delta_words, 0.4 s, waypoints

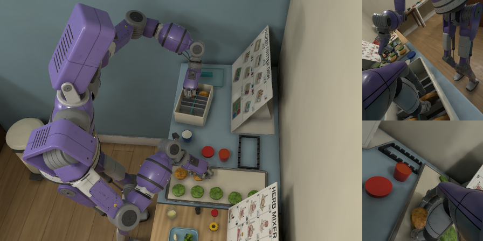R -28 1377 722, 0 100 0, 97 0 -22, 47, tips 15 15 124, 24 76 125, 6 78 125, -10 41 60. L -62 1330 1118, -3 100 3, 26 -2 96, 8, tips 15 -30 124, 15 -63 126, 7 -44 71, -10 -40 64. Base. Camera 1395, -6 81 59, 100 8 0

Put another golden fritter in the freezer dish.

R up 5 ccw 1 close 16t500507499i500497500m500496499r500501498 L close 1t500499500i500500499m500501503r500500501 B500500500
